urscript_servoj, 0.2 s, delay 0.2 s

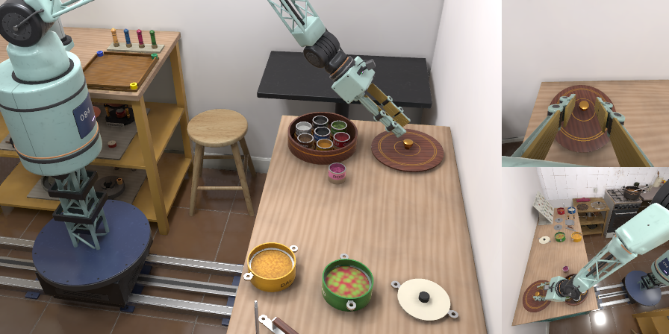R joints -7 63 83 -133 22 -32, 1180 45 99, 76 -18 -63, -23 -97 0, 51. Torso joints 216. Camera 1015 -1374 1050, -17 76 -63, 98 19 -4
servoj([-0.1194, 1.1048, 1.4457, -2.3269, 0.3854, -0.5513])
rq_move(180)
set_torso([0.216])

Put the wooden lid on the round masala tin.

servoj([-0.1165, 1.1252, 1.4315, -2.3739, 0.3996, -0.5081])
